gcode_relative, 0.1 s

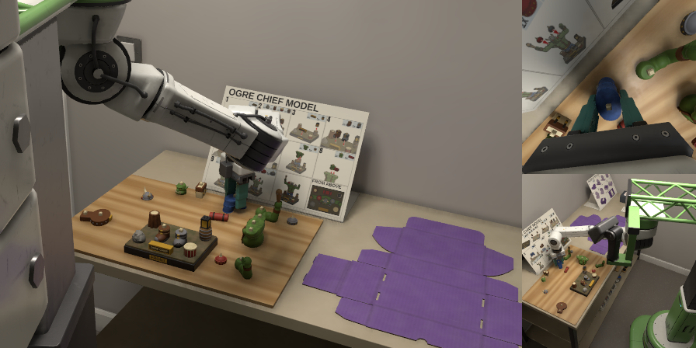R 823 -238 877, 0 0 -100, -81 -58 0, 39. Base. Camera -626 -253 1651, 90 -3 -43, 0 -100 7

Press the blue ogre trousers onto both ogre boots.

G91 G1 X0.0 Y0.0 Z0.0 A0.0 B0.0 C0.0 S34.5
